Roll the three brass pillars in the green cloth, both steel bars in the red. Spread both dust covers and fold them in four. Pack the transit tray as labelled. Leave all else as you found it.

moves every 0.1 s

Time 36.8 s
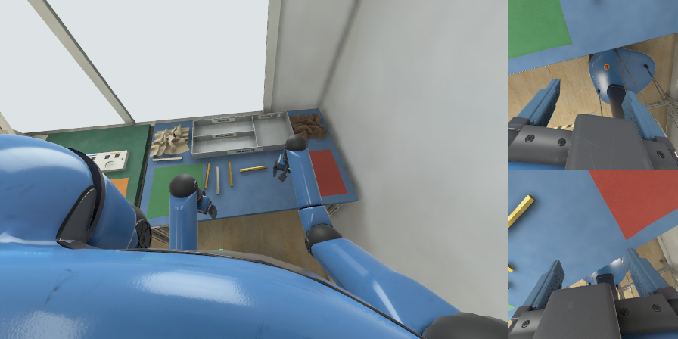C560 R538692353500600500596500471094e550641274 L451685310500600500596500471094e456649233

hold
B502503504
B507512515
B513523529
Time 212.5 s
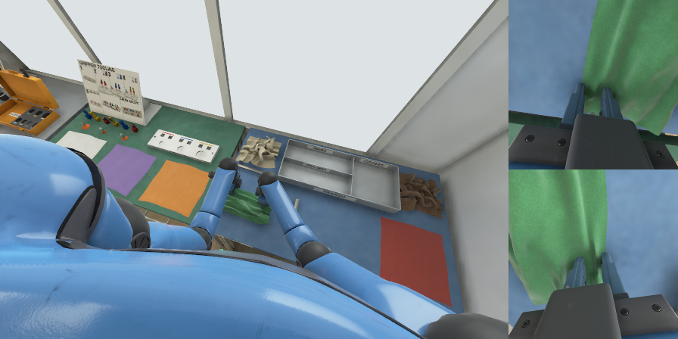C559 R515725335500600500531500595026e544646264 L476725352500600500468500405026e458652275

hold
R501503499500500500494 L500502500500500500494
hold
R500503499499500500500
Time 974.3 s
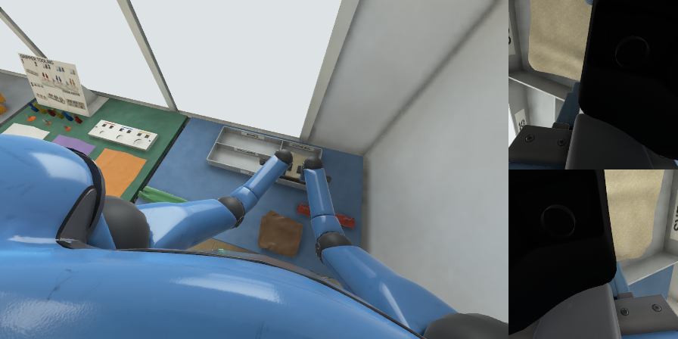C559 R565714367510594532528466590034e558644270 L537714376510594532472534410034e482641296

R499485496496500502500 L498485495496500502500
R499484494496500501500 L497484493496500501500
R499482491495500501500 L496482492495500501500
R499480489495500501500 L495481491495500502500
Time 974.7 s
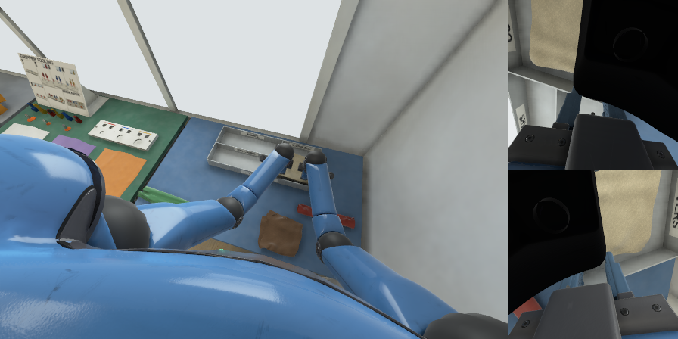C560 R564707364508596526528473592034e558644269 L535707373508596526472527408034e481642295

R499481490496500501500 L495480491496500502500
R499483491496500501500 L496483491496500501500
R499487493497500501500 L498487494497500501500
R500492496498500501500 L498492497498500501500
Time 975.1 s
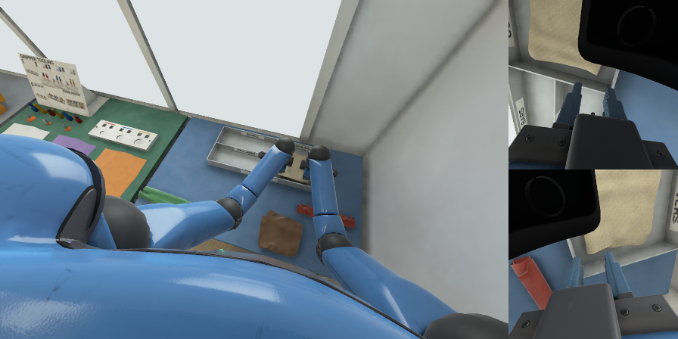C559 R564699361506598521529478593034e558644269 L534699370506598521471522407034e481642295

R500497498 L499496499
hold
hold
R500499499 L500499500 B496501500
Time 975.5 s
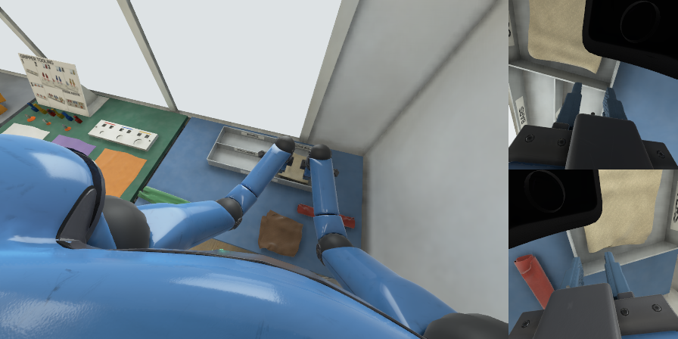C560 R564698360506598520529479593034e558644269 L533698369506598520471521407034e481642294

B487500500
B474500500
B461499500
B450499499
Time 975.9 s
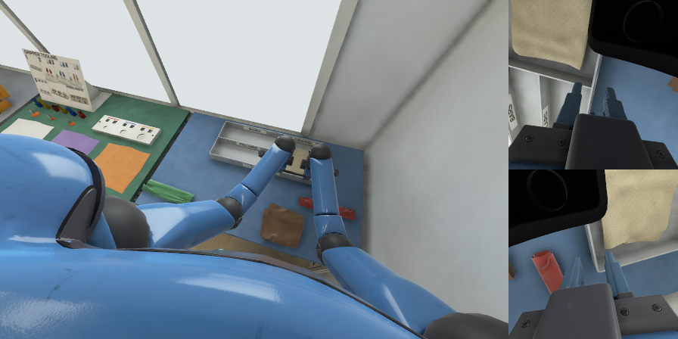C560 R563699359506598519529480594034e559644269 L533699368505598519471520406034e481642295

B443499499
B440499499
B440499499
B444499499
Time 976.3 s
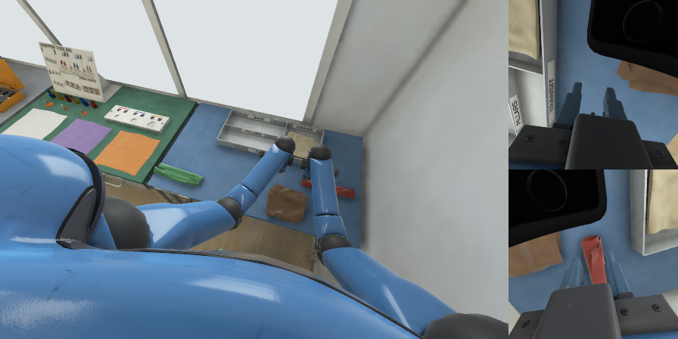C559 R564698361506598520529479593034e560644273 L534698370506598520471521407034e482642299

B451499499
B459499499
B470500500
B484500500
